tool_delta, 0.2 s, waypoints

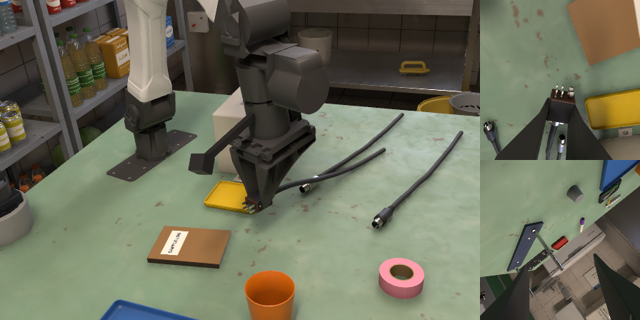R -368 356 216, 82 55 -12, 42 -46 78, 75. L -6 417 619, 11 99 5, -66 4 75, 24. Camera 482, -4 50 87, 100 8 0

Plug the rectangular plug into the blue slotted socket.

L458503505492500501490
